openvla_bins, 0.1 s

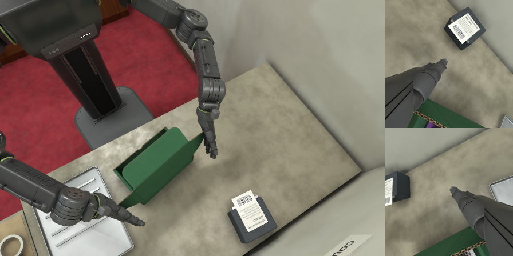R -152 208 742, 68 -39 63, 12 90 43, 25, tips 47 87 62, 23 121 81, 4 129 86, -14 122 82, -34 104 71. L 6 72 805, -65 75 9, -62 -46 -63, 25, tips 47 -87 62, 22 -120 81, 4 -128 86, -14 -119 86, -34 -103 71. Base. Camera 950, 3 -40 -92

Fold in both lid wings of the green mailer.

127 124 129 125 133 130 79 128 128 128 128 128 128 128 128 128 128 128 128 128 128 128 124 127 128 127 128 122 78 128 128 128 128 128 128 128 128 128 128 128 128 128 128 128 128 128 128
